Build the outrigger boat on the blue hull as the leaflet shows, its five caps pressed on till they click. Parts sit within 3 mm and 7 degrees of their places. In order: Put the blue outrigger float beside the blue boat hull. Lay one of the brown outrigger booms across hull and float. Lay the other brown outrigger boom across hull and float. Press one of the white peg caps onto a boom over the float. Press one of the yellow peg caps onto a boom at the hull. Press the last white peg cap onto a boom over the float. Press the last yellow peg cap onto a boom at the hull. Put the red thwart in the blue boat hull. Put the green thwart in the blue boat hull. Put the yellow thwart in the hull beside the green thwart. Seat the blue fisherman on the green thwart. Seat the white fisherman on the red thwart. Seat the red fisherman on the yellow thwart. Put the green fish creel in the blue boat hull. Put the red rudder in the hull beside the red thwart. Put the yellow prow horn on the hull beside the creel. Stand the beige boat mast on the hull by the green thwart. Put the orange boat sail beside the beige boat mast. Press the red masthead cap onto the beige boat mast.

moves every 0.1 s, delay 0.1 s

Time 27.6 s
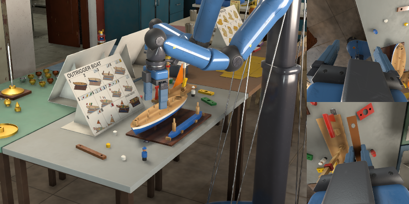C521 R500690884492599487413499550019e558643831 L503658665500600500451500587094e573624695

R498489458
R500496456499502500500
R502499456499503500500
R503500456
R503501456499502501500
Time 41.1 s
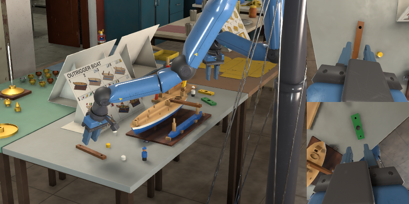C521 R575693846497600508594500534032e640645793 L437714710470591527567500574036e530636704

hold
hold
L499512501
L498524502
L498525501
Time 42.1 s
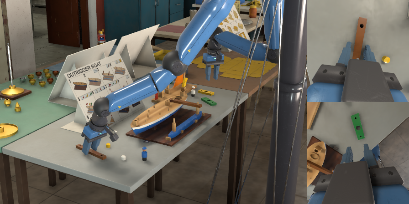C521 R575693846497600508594500534032e640645793 L436725710470591527567500574036e522631704

hold
hold
hold
hold
hold
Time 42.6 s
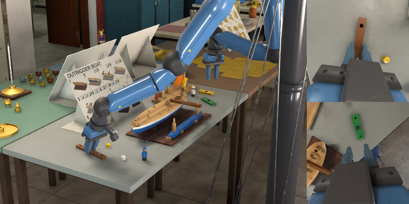C521 R575693846497600508594500534032e640645793 L436725710470591527567500574019e523632704

hold
hold
L501489501500499500500
L504478503
L515474509500499500500
L525473515500498500500
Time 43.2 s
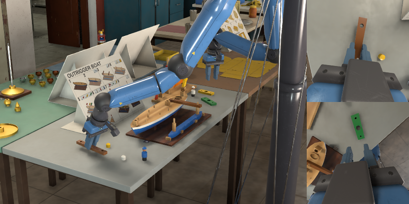C521 R575693846497600508594500534032e639645793 L439718712470592527567500575019e532637705

L533474521500497500500
L538476525501497500500
L540478526501497500500
L540478526500497500500
L540478526500497500500
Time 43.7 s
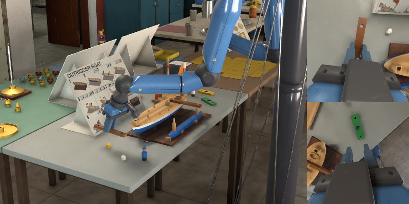C521 R575693846497600508594500534032e640645793 L460704725468592525562500579019e558645710

L540479526501497500500
L541480526501497500500
L542482527501497500500
L543485528500497500500
L543488528500497500500
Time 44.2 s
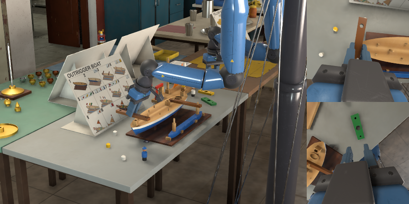C521 R575693846497600508594500534032e640645793 L483694739466591522557501582019e581646708

L543493528501497499500
L543497528501497499500
L540502526501498500500
L535507522501498500500
L523513514
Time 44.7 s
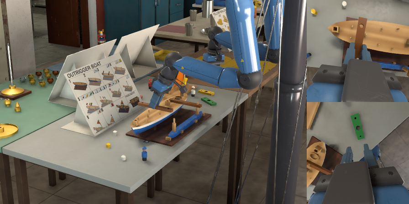C521 R575693846497600508594500534032e639645793 L505694753465591521552500585019e593643696

L510518506
L503513503
L500505501
hold
hold
